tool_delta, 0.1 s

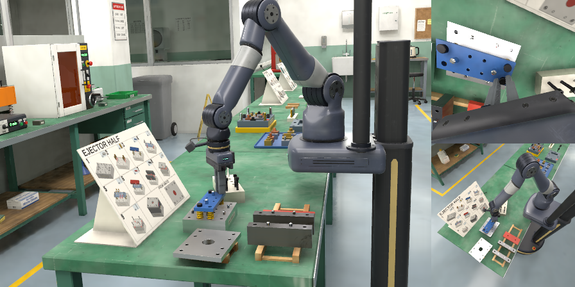R -6 443 1421, 0 100 0, -34 0 94, 14. Base. Camera 531, -1 21 98, 100 5 0

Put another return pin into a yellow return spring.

R500500501500500500515 B500500500
